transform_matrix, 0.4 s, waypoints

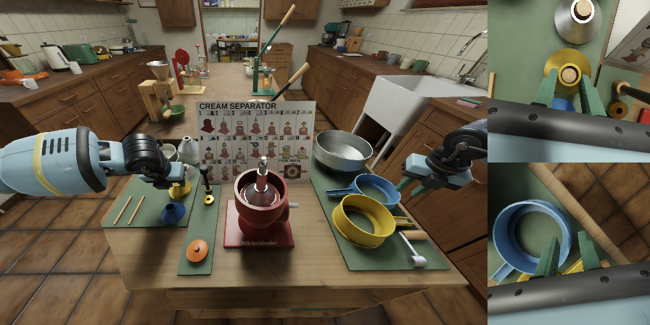R 523 -503 891, 15 -10 -98, -50 -86 1, 28. L 574 229 862, 38 0 -92, 2 -100 0, 32. Base. Head 0 42. Camera 209 0 1285, 74 0 -67, 0 -100 0
right matrix: 0.850 -0.504 0.152 0.523 -0.494 -0.864 -0.096 -0.503 0.180 0.007 -0.984 0.891; gripper: 0.028
left matrix: 0.923 0.016 0.385 0.574 0.017 -1.000 0.002 0.229 0.385 0.004 -0.923 0.862; gripper: 0.032
base: 0.000 0.000 0.000
head: -0.001 0.732

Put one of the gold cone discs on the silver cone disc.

left matrix: 0.923 0.016 0.384 0.569 0.016 -1.000 0.002 0.222 0.384 0.004 -0.923 0.909; gripper: 0.026
